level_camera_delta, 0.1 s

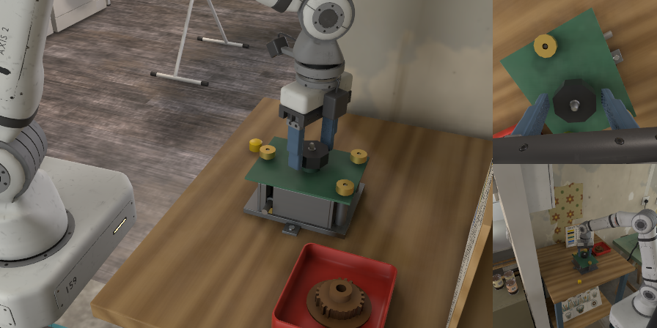R 103 455 702, 0 100 0, 71 0 71, 66. Base. Camera 1412, 0 56 83, 100 0 0

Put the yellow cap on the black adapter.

R500480500500500500500 B500500500
